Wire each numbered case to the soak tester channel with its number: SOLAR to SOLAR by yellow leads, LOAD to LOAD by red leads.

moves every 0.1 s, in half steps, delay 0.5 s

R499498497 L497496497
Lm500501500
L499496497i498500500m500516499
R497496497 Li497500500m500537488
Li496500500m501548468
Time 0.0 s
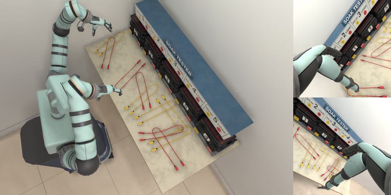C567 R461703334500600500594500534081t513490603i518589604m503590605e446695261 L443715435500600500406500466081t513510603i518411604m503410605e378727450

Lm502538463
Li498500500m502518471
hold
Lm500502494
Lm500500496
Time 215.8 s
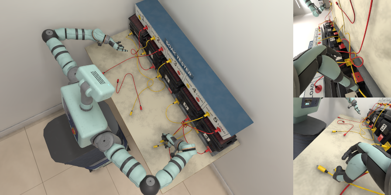C567 R531801298454588486470500596012t514522590i514557592m505537562e507741239 L464791469571557541446508584059t513510604i513412604m505464562e355744450

L545504522t501485499i501514499m500500499
L545514517t499504499i499493499m500500501
L544520515
L538524512
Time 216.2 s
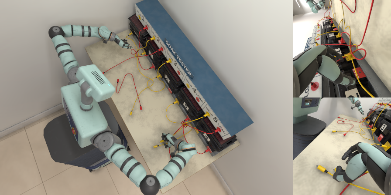C567 R532801298454588486470500596012t514522590i514557592m505537562e507741239 L474790475571557540446508584042t513498605i513424606m505464562e364743455

L533522510t500504500i500497500
L525516507
L518510503
L508504501
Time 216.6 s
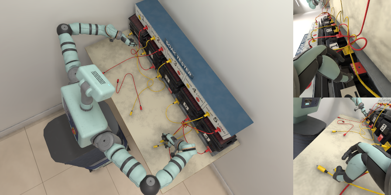C567 R532801298454588486470500596012t514522590i514557592m505537562e507741239 L486794480571557540446509584030t513490605i513431605m506464562e378744461

hold
hold
hold
hold
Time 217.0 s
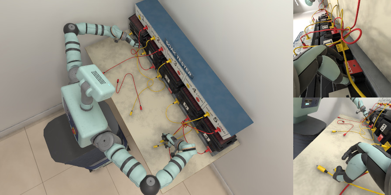C567 R532801298454588486470500596012t514522590i514557592m505537562e507741239 L492798482571557541446508584036t512494605i513428605m505464562e384745463

L499496497
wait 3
L500498500
L504500502
L506502502498500499500
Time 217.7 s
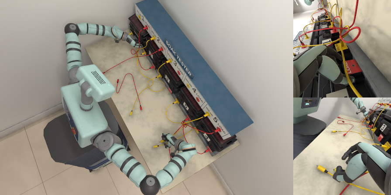C567 R532801298454588486470500596012t514522590i514557592m505537562e507741239 L493799482571557541446508583036t512494605i513428605m505464562e386746464

L506502502
L506502502
L506502502
L507504503
L507504503
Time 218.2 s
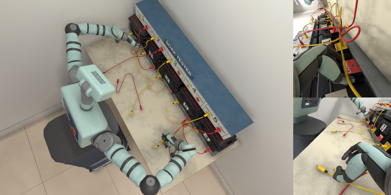C567 R532801298454588486470500596012t514522590i514557592m505537562e507741239 L494799482571557541445509583036t512494605i513428605m505464562e386746464

L506502502
hold
hold
Lt500499500i500501500
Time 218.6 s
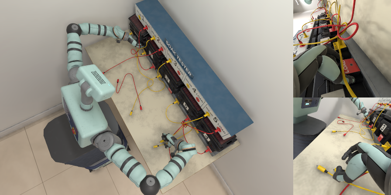C567 R532801298454588486470500596012t514522590i514557592m505537562e507741239 L495800483571557540446509583036t512494605i513428605m505464562e388747464

Lt500495500i500506500
hold
Lt500495500i500505500
Lt500496500i500504500
Lt500496500i500503500
Lt500499500i500502500
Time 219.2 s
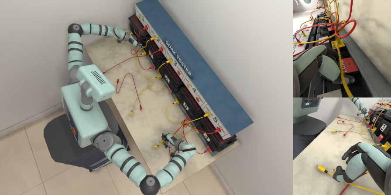C567 R532801298454588486470500596012t514522590i514557592m505537562e507741239 L497801484571557540446509583036t512494605i513428605m505464562e390747465

Lt501481497i502519496m500500498
Lt503465489i504534488m500500497
Lt504457483i506541481
Lt504462486i504537485m500500497
Lt503467489i502533488m500500497
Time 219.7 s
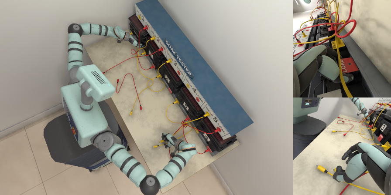C567 R532801298454588486470500596012t514522590i514557592m505537562e507741239 L497801484571557540446509583027t513489605i513434605m505464562e390747465

Lt502473493i502527492
Lt502479495i502522495m500500497
Lt502483497i503518497
Lt502487498i502515498m500500497
Lt501490499i501512498
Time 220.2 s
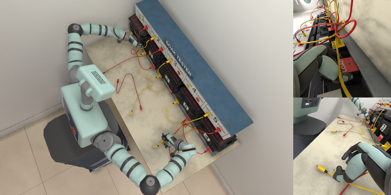C567 R532801298454588486470500596012t514522590i514557592m505537562e507741239 L497801484571557540445509583024t512486605i514436605m506464559e390747465

Lt501492499i501510498m500499498
Lt501493499i500509499m500499500
Li500508499m500500502
Lt501481497i501519496m500500503
Lt503467490i504534488
Lt505454480i507545477m500499500
Li507545477m500500498
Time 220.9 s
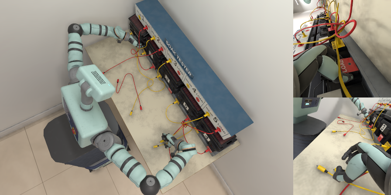C567 R532801298454588486470500596012t514522590i514557592m505537562e507741239 L497801484571557540446509583026t512487605i513435606m506463554e390747465

L496498498502500501500t505455479
L494498498t506456480m500500498
L493496497t505460483i506541481m500499498
L488496497t504465488i505537486
L485496495500502500500t504471491i504532490
L483496495t503477494i503526493
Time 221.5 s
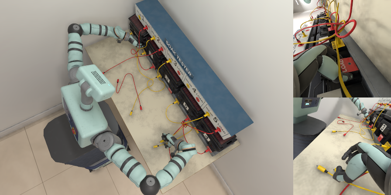C567 R532801298454588486470500596012t514522590i514557592m505537562e507741239 L497801484571557540446509583024t512485605i513436606m506463555e390747465

L483494495t503482496i503522495
L481494494500502500500t503485498i502518497
L480494496t503486498i502517497
L483496495t503480496i502522495
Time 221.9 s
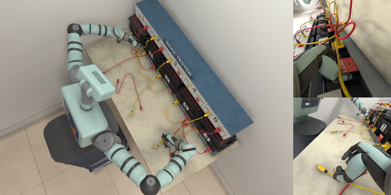C567 R532801298454588486470500596012t514522590i514557592m505537562e507741239 L496801484571557541446508584024t511485605i513435606m506462553e389747465

L486496496t503475494i503527493
Lt504472492i503530491
Lt506471492i505531491
Lt506473493i505529492
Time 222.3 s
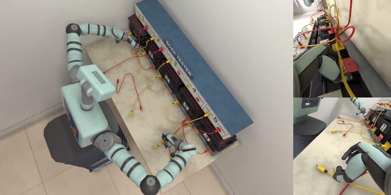C567 R532801298454588486470500596012t514522590i514557592m505537562e507741239 L493801483572557539447508585025t511486605i513435606m506462553e387747464

Lt506475494i504527493
R480518491500502500500 Lt505479495i502523494m500501501
R453548478500506500500 L493498495t505491499i502510498m500501504
R444562474500506500500 L495496496t505504500i502496500m500501507
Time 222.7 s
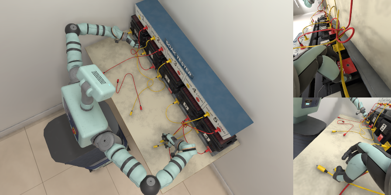C567 R532801298454588486470500596012t514522590i514557592m505537562e507741239 L492801483572557539447508585025t508486605i511436606m506462553e386747464

R453558482 Lt504507500i501492500m500500505
R469544491 Lt504507500i500491500m500500505
R483528495 Lt503506499i500493499m500500504
R493516497 Lt501502500i500498499
R496508498
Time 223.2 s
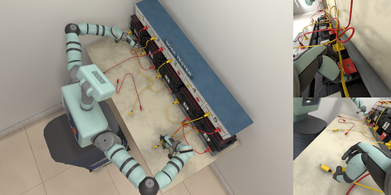C567 R527806296453588487472500596012t514522590i514557592m505537562e504742236 L492801483572557539447508584025t508487605i511436606m506463554e385747464

R496504498 L496494498i500501500
R498500499 L493492495
Rt500500501 L484486491
L474478489
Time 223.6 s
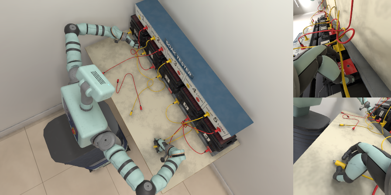C567 R520817293453587488473500596012t514522590i514557592m505537562e503744234 L491801483572557540447508584036t513493605i512427606m506463561e385747464

L462470486
L453462484
Rt500499500 L447460481
Ri500501500 L444464478
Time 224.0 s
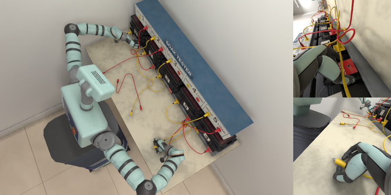C567 R520819293453587487473500596012t514522590i514557591m505537562e503744234 L491801482572557539447508585036t513494605i513428605m506463562e385746464

L442470473
Rt500499501 L443476466e443504471
L446482464498502499500e447506471
L451484468
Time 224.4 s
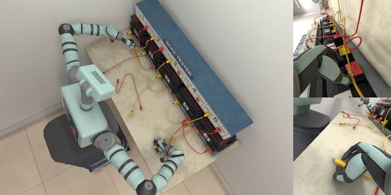C567 R520818293453588487473500596012t514522590i514557592m505537562e503744234 L483795480572557540447508584036t513494605i513428605m506463562e376744461

L459486474
L470488478
L482492486
L492496494
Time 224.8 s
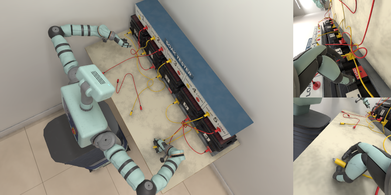C567 R520819293453588487473500596012t514522590i514557591m505537562e503744234 L471789474572557540447508584036t513494605i513428605m506463562e362743454

Ri500499500
hold
Rt499499500
Li500499500
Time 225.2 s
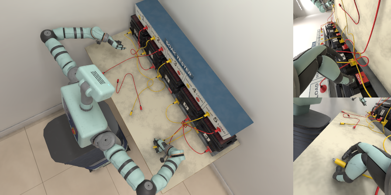C567 R520818293453588487473500596012t515522591i514558591m505537562e503744234 L462786468572557539447509585036t513494605i513428605m506463562e353743448

Lt500504500i500494500
Lt500510500i500488500
Lt499515499i500486499
Ri500501500 Lt500513498i501489498
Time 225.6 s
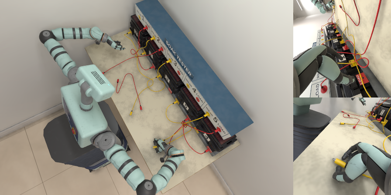C567 R520819293453588487473500596012t515522591i514557591m505537562e503744234 L461786467572557539448509585036t513494605i513428605m506463562e352743447

hold
Li500498499
hold
Rt499499501
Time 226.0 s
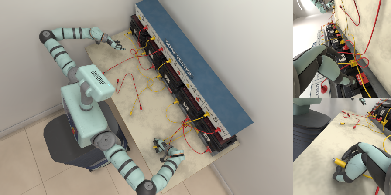C567 R520819293453588487473500596012t514522590i514557591m505537562e503744234 L461786467572557539448509585046t513500605i512419606m506463562e352743447

hold
hold
hold
hold
hold
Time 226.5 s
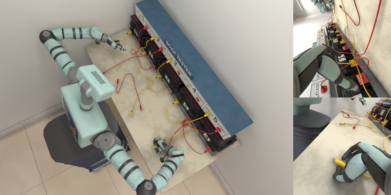C567 R520819293453588487473500596013t514522590i514557591m505537562e503744234 L461786467572557539448509585060t513510603i513411604m506463562e352743447

hold
hold
hold
Rt499501500i500499500 L491496490492502509500t500496501i500504501
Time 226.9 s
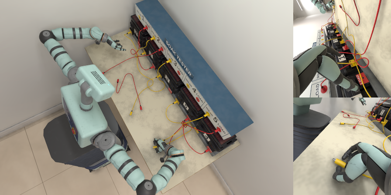C567 R520818293453588487473500596013t514522591i514557591m505537562e503744234 L461786467572557539448509585060t513510603i513411604m506463562e352743447

Rt500505500i500495500 L485496480482504521500t500490499i500512497
L479496473474506530500t500486494i500517489
Ri500495500 L476498470469508537500t500484487i500515487
Ri501495500 L474500465468506538500t500488488i501510490
Ri501495500 L471502461468504538500t500489492i501510496
Rt500502500i501495500 L468502458469504541500t500490497i501510499
Rt500498500i500499500 L468504458471502542500t501489499i500505500
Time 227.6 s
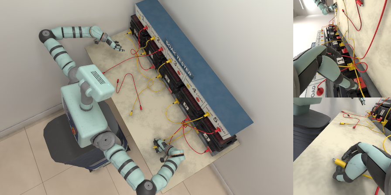C567 R520818293453588487473500596010t515523591i514555592m505537562e503744234 L459786464566568532448511585050t513504603i513420604m506463562e352741447

Rt500507496i501492495m500500499 L468508458474500541500t500496500i500505500e516504513
Rt501516491i503485489m500500497 L469510456475500542500i500503500
R498492499t501515492i503487491 L469510456475500544500
R498482499m500500497 L468512458476498544500t500499500i500502500
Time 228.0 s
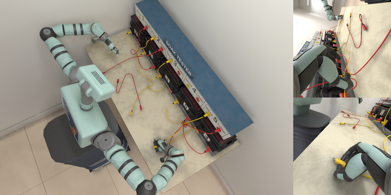C567 R520819293453588487473500596004t515526591i515550592m505537562e503744234 L452788456544589510447516584026t513488591i514436592m506463562e355737447

R498470499503492493500t502513494i502488493m500500497 L471516461478496545500t501496500
R499462497508484486500t502508497i502492496 L475518463480496546500t501495498i501505498m500500499
R501464498512472477500m500500497 L477520468483496545500t501499500i500501500m499500500
R503470499518462469500 L480522472485496539500t500497499i500504499
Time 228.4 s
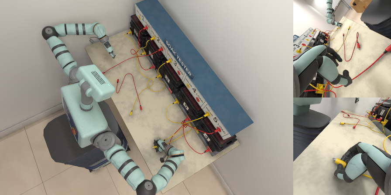C567 R520819293453588487473500596002t515528589i516547590m506537560e503744234 L444790446513599491442515580017t513482591i514442592m506463562e358737449

R503474499519458467500m500500497 L485528478491498526500t500500501i499498501m500500501
R502478496519456467500 L487528484494500513500
R502480496517454466500 L491518492t500501500
R503480497517454466500m500501498 L495504496500500500500i500499500
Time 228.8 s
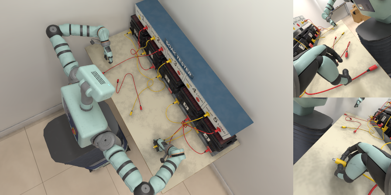C567 R520812293462591488465498594001t515528590i517548591m506537557e500744232 L437794437479594475436506577012t514479590i515445591m506463562e363738453

R503480497517454466500 L498498499
R506482496514454467500
R507484494514454469500
R509484495512452468500
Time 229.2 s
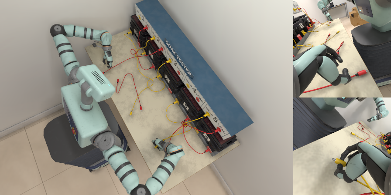C567 R522808293490599493436499577002t515528590i518548591m506537554e497744229 L434800432463587468434500575012t514478591i514444592m505463563e367740456

R511484496512452468500
R508486497509452469500
R511486496509452469500
R512486497509450469500
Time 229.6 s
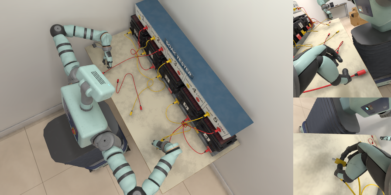C567 R524804293516598507414511550002t515528590i518548591m506538553e493744227 L433801432463587468434500575013t514478590i514443591m505463563e367740456

R513488495506450470500
R513490495505450469500e493508495
R514490497502450470500t502508496i499491495
R516488498502450470500t503511495i500489494
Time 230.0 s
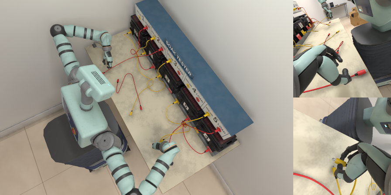C567 R527801293534591524406530517002t515528590i518548591m506538553e490744225 L434801432463588468434500575013t514478590i514443591m505463563e367740456

R515490496499448471500
R516492498497448471500
R516492498497448471500
R518492499497448472500
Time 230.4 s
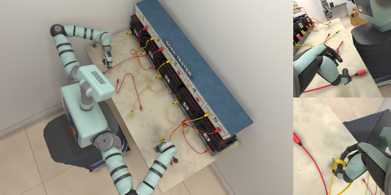C567 R531799292541580543416551484002t515528590i518548591m506538553e488745224 L434801432463588468434500575013t514478590i514443591m505463563e367740456

R518492499494448473500
R518492499492448473500
R517494501490448474500e504506500
R517496501488450473500e506504502
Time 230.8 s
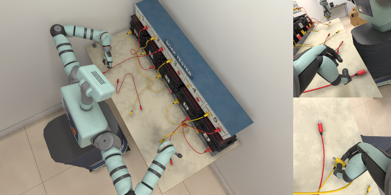C567 R535797293537572558442567454002t517528590i515547591m506538553e486745223 L434801432463588468434500575013t514478590i514443591m505463563e367740456

R519496502488450473500e506498502
R518496503487450475500
R517496505486452477500
R519498506485458480500
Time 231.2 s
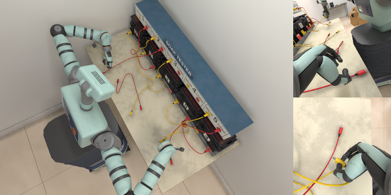C567 R539796293526569568479572434002t517528590i515547591m506538553e485744223 L434801432463588468434500575013t514478590i514443591m505463563e367740456

R525504508488472486500
R528508510495486491500
R517504507
R504498502
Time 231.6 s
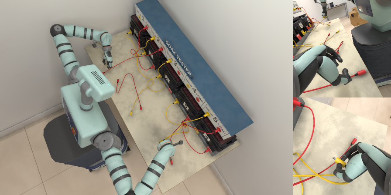C567 R543796294512572568521565427002t517528590i515547591m506538553e486745223 L433800432464588468434500575013t514478590i514443591m505463563e367740456

hold
hold
R498498499
hold
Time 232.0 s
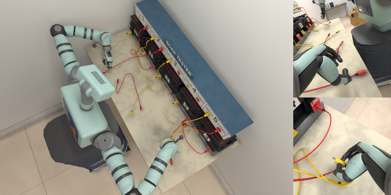C567 R549798296507576565540558429002t517528590i515547591m506538553e490743225 L434801432463588468434500575013t514478590i514443591m505463563e368740456

R499498497t500511495 L500498500
R499498497
L498498499
hold
hold
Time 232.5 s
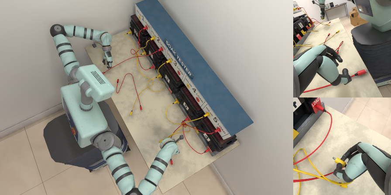C567 R549798296507576565540558429002t517528590i515547591m506538553e491743226 L433801432464588468434500575013t514478590i514443591m505463563e367740456

hold
R524492515503494493500 L479532484500514500500
R550486530506488487500 L460564472500528500500
R567488542505492489500t500512494i502488493 L459564474500520500500
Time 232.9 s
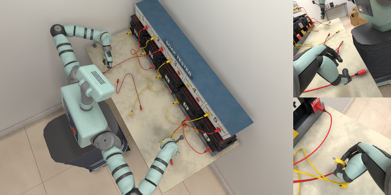C567 R549798296507576565540558428002t516528590i515547591m506538553e491743226 L434801432463588468434500575013t514478590i514443591m505463563e368740456

R576494546t501515493i503486491 L468552479
R572510544t501517491i503484489 L478538486
R565524541t502519489i503482487 L486524492
R554532536t503521487i504480485 L493514495
R544534530t504523485i505479483 L496506498
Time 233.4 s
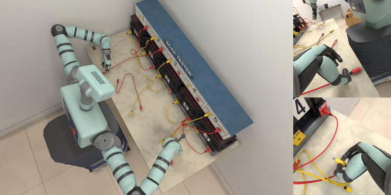C567 R554797299507574567545557432002t516528590i515547591m506538553e494742228 L429808429460587472443500582013t514478590i514443591m505463563e369742457

R531526520e530502537 L498500499
R519514512
R508502506t503521487i505480485
Rt502517490i504483488m500500499
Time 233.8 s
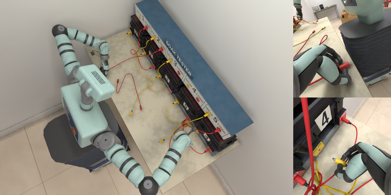C567 R570799309508573567547557433001t515528590i516547591m506538553e507741239 L424818426460587473445500583013t514478590i514443591m505463563e369743458

Rt502513494i503486492m500501498
Rt501510496i502489494m500501499 Lt500500501
hold
Ri502489493m500500501 Lm499501501
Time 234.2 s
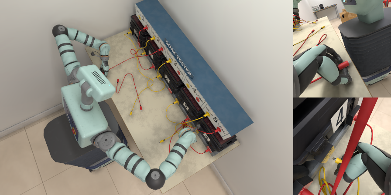C567 R578806314508573568547557433001t515529590i516547591m506538553e514742247 L424819426460587473445500583013t514478590i514443591m505463562e369743458

hold
hold
R497494501
Rt503511494
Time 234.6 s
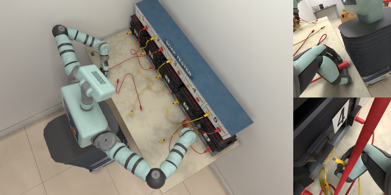C567 R578806314509573568547557433002t515528590i516547592m506539551e514742247 L424819426460588473445500583013t514478590i514443591m505463562e369743458

hold
Lm500499500
Lt499500500
hold
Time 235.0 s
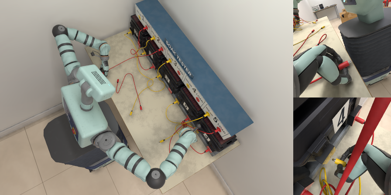C567 R578806314509573568547557433002t514528590i516547592m506539552e514742247 L424819426460588474445500583012t514478591i514443591m505464562e369743458

R499498497 Lm501500501
R501500494 Lm501500501
hold
R503498499
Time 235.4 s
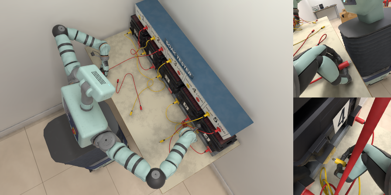C567 R578805314509573568547557433002t515528590i516547592m506539552e514742247 L424819426460588474445500583012t515478591i514443591m505464562e369743458

R506496502
R506496502
R505496504
R505496504
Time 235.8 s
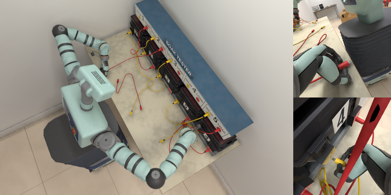C567 R579806314509573568547557433002t516528590i516547592m506539552e514742247 L424819426460588473445500583012t514478590i514443591m505464562e369743458

R504496502
Rt502512494i502488492m500499501
Rt503515493i503486490
Rt503517491i503484488
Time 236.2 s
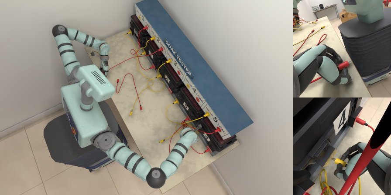C567 R580806314509573568547557433002t516528590i516547592m506539552e515742247 L424819426460588473445500583012t514478590i514443591m506463562e369743458

R500498500t503520489i504482487
R499498502498506506500t504522486i505480484 Lm499500501
R498498504495518511500t504523485i505479483
R499498508494520513500 Lt500501501
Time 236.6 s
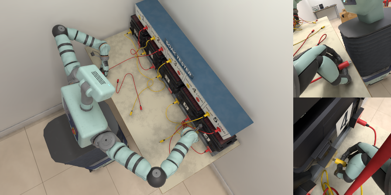C567 R581806314509573568547557433002t515528590i516547591m506538552e515742248 L424819426460588474445500583012t514478590i514443591m506463562e369743458

R500498509496516509500
R503496508497510507500
R507496509498508506500
R509498510
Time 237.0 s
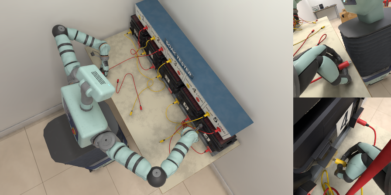C567 R581806315509574567545557431002t515528590i516547591m506538553e516742249 L424819426460588474445500583012t514478590i514443591m505463562e369743458

R511498509497502501500
R510496507 Lm501499501
R507496503500500500500
hold
